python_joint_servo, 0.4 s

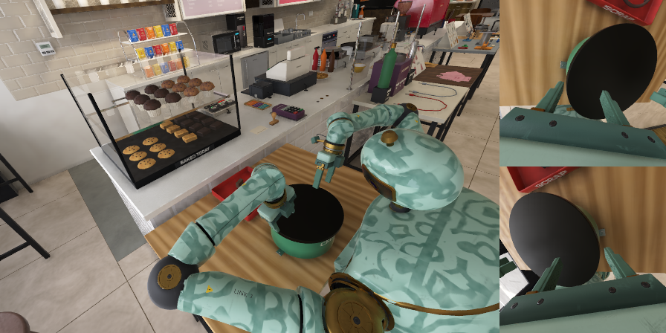R joints 132 58 -95 131 -90 92 -135, 395 -161 170, 0 31 -95, 0 -95 -31, 79. L joints 120 39 -81 128 138 -94 119, 390 68 171, 1 -31 -95, 0 -95 31, 69. Torso joints 196. Base. Camera 90 442 730, 61 -52 -59, -69 -72 -8
right.servo_j([2.306, 1.016, -1.659, 2.284, -1.563, 1.599, -2.351])
right.gripper.move(0.079)
left.servo_j([2.099, 0.687, -1.420, 2.229, 2.413, -1.645, 2.076])
left.gripper.move(0.069)
torso.move(0.196)
base.move(0.000, 0.000, 0.000)

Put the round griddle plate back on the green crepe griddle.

right.servo_j([2.416, 1.051, -1.594, 2.212, -1.488, 1.778, -2.481])
right.gripper.move(0.069)
left.servo_j([2.252, 0.738, -1.399, 2.179, 2.628, -1.723, 2.048])
